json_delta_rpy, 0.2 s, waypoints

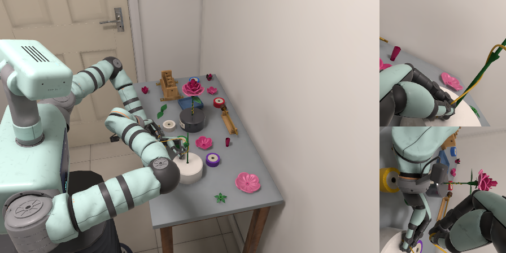R 405 164 970, 53 -24 -81, 41 91 1, 0, tips 11 36 104, 17 39 105, 3 39 105. L 486 149 877, 18 -97 -19, -98 -18 0, 0, tips 12 -38 105, 18 -42 106, 4 -37 105. Base. Camera 329 -649 1754, 17 73 -67, 97 -22 1

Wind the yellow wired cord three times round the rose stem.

{"right": {"position": {"x": -13.1, "y": -37.6, "z": -6.6}, "rotation": {"roll": -0.5, "pitch": 0.6, "yaw": -5.5}, "thumb": {"thumb_x": 2.7, "thumb_y": 8.8, "thumb_z": -3.2}, "index": {"index_x": -0.7, "index_y": -6.6, "index_z": -2.6}, "middle": {"middle_x": 0.4, "middle_y": -2.0, "middle_z": -1.4}}, "left": {"position": {"x": 0.2, "y": -0.2, "z": -0.1}, "thumb": {"thumb_x": 2.2, "thumb_y": -11.9, "thumb_z": -4.2}, "index": {"index_x": -1.1, "index_y": 10.3, "index_z": -3.4}, "middle": {"middle_x": 0.2, "middle_y": 2.8, "middle_z": -1.6}}, "base": {"forward": -0.2, "left": 0.2, "turn_left": 0.0}}
